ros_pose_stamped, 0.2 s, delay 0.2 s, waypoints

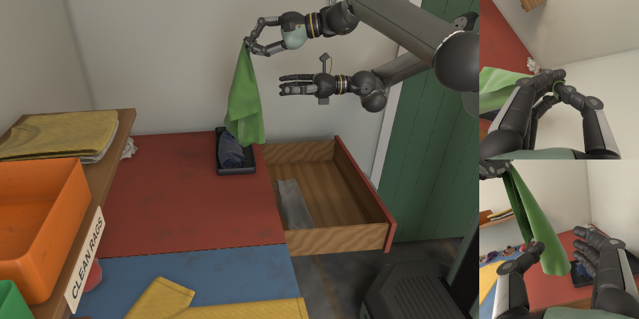R 625 -214 1107, 100 -7 -3, -7 -98 -21, 45, tips 0 -32 145, 23 30 147, 0 30 147, -23 30 147. L 738 -147 1270, 92 -29 -26, 11 -43 90, 0, tips 0 1 140, 23 1 143, 0 -13 148, -23 2 143. Base. Camera 839 796 1511, -5 -84 -54, -100 8 -3
right_pose: {position: {x: 0.6248, y: -0.2138, z: 1.1071}, orientation: {x: -0.711, y: 0.097, z: -0.695, w: 0.050}}
right_gripper: {position: 0.0447}
right_thumb: {thumb_x: 0.0000, thumb_y: -0.0320, thumb_z: 0.1451}
right_index: {index_x: 0.0230, index_y: 0.0304, index_z: 0.1468}
right_middle: {middle_x: 0.0000, middle_y: 0.0304, middle_z: 0.1469}
right_ring: {ring_x: -0.0230, ring_y: 0.0304, ring_z: 0.1466}
left_pose: {position: {x: 0.7379, y: -0.1471, z: 1.2700}, orientation: {x: 0.717, y: 0.339, z: 0.448, w: 0.414}}
left_gripper: {position: 0.0000}
left_thumb: {thumb_x: 0.0000, thumb_y: 0.0007, thumb_z: 0.1404}
left_index: {index_x: 0.0230, index_y: 0.0009, index_z: 0.1429}
left_middle: {middle_x: 0.0000, middle_y: -0.0131, middle_z: 0.1479}
left_ring: {ring_x: -0.0230, ring_y: 0.0016, ring_z: 0.1427}
base: {forward: 0.0000, left: 0.0000, turn_left: 0.000}

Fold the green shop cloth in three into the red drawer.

right_pose: {position: {x: 0.6253, y: -0.2140, z: 1.1070}, orientation: {x: -0.711, y: 0.098, z: -0.695, w: 0.050}}
right_gripper: {position: 0.0440}
right_thumb: {thumb_x: 0.0000, thumb_y: -0.0307, thumb_z: 0.1454}
right_index: {index_x: 0.0230, index_y: 0.0298, index_z: 0.1467}
right_middle: {middle_x: 0.0000, middle_y: 0.0297, middle_z: 0.1469}
right_ring: {ring_x: -0.0230, ring_y: 0.0298, ring_z: 0.1466}
left_pose: {position: {x: 0.7381, y: -0.1451, z: 1.2697}, orientation: {x: 0.719, y: 0.331, z: 0.448, w: 0.416}}
left_thumb: {thumb_x: 0.0000, thumb_y: -0.0061, thumb_z: 0.1366}
left_index: {index_x: 0.0230, index_y: 0.0011, index_z: 0.1422}
left_middle: {middle_x: 0.0000, middle_y: 0.0015, middle_z: 0.1423}
left_ring: {ring_x: -0.0230, ring_y: 0.0017, ring_z: 0.1427}
base: {forward: -0.0001, left: -0.0001, turn_left: 0.000}
